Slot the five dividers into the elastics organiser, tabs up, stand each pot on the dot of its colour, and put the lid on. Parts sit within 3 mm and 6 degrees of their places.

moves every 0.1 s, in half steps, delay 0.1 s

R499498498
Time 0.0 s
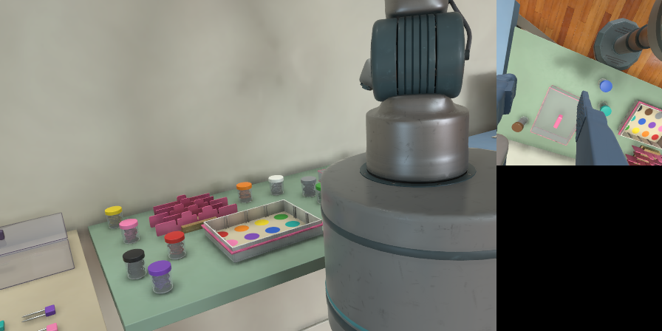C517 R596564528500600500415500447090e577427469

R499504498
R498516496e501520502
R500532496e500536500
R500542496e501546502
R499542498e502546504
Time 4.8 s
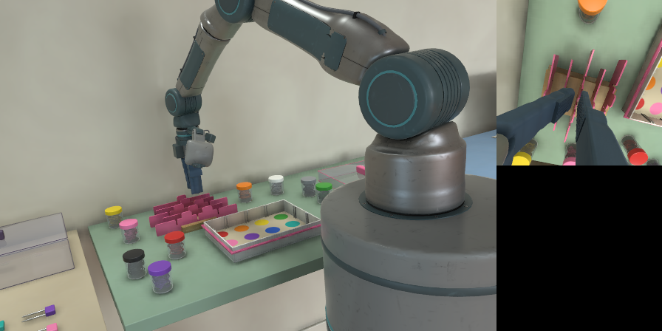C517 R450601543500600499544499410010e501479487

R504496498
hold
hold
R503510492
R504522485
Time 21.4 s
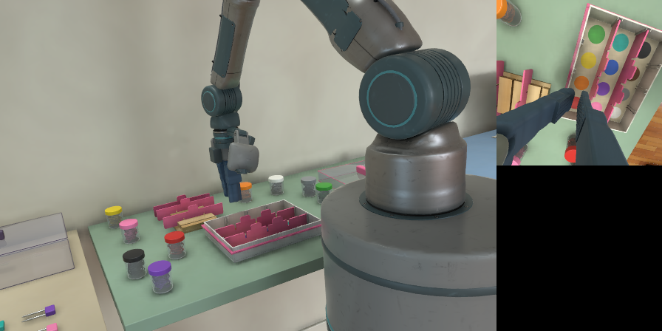C517 R476599515501600498544498410010e513455475

R408498553
R412502553
R419512548
R438516538
R462510522
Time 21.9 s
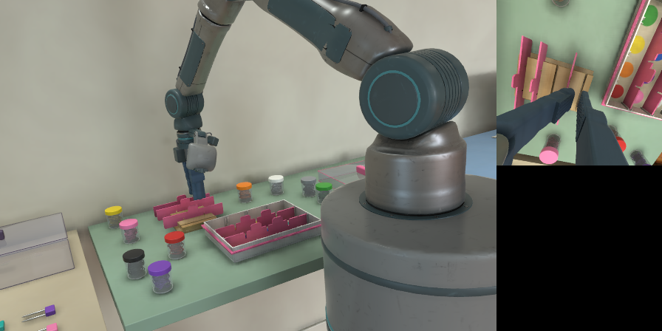C517 R452601529501600498544498410010e502469480

R483504511
R496504502
R501504502
hold
hold
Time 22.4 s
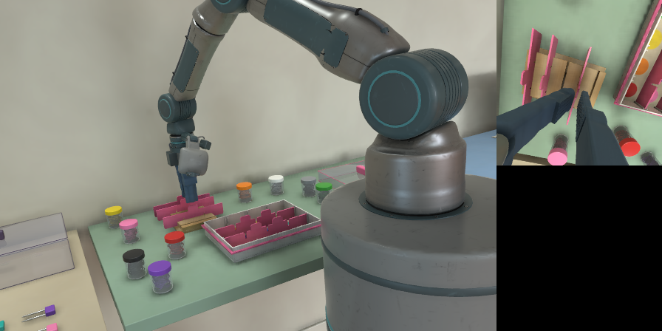C517 R448603531501600499544499410010e499475481

R504496498
hold
R502506499
R503524501
R503538501500502500500
R504540498
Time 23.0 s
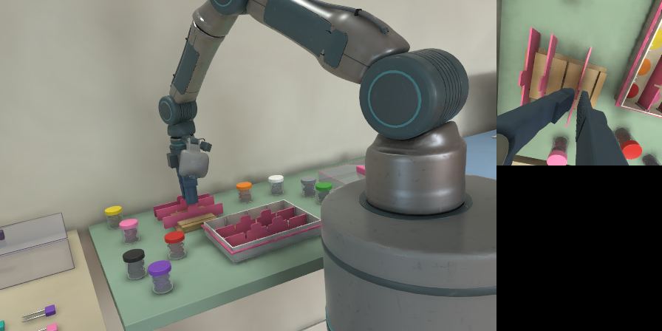C517 R448605531501600499544499410010e498476482

R502532499
R501520502
R500508504
hold
hold
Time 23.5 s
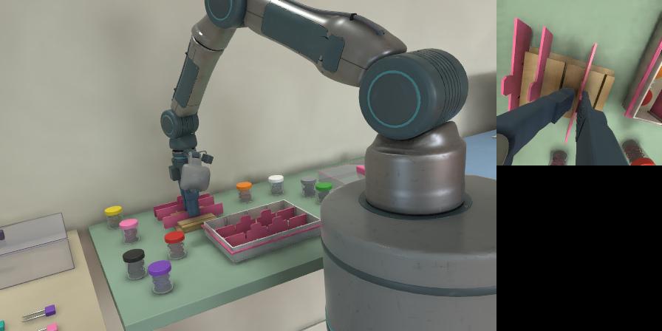C517 R448613532501600499543499410010e496482484

hold
hold
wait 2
R504496498
hold
hold
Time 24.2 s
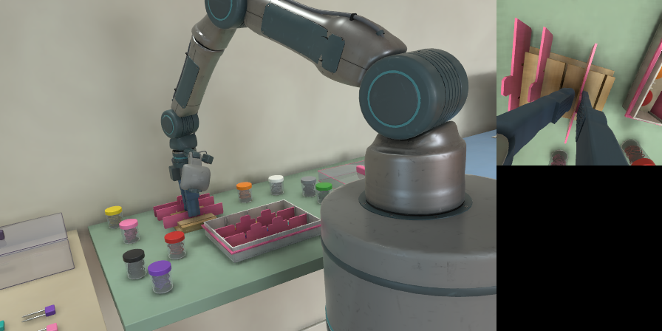C517 R448613532501600499543499410010e496482484

hold
R503498501500500500490
hold
hold
hold
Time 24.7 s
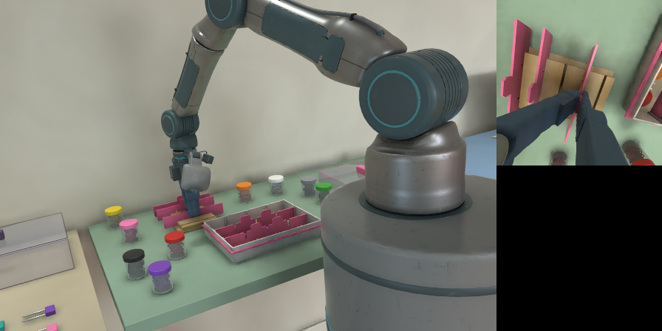C517 R448613532501600499543498410002e496482485

R501492497
R501482497
R502464499
R502444499
R509438496500506500500
